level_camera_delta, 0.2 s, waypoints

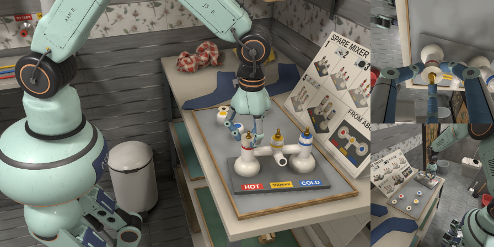R 136 513 709, 0 100 1, 97 0 -25, 33, tips 0 -24 146, 21 11 146, -22 14 146. Base. Camera 645, -3 54 84, 100 6 0

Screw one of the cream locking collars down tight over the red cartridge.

R500500498499555500486t500517493i475489486m520485489 B500500500
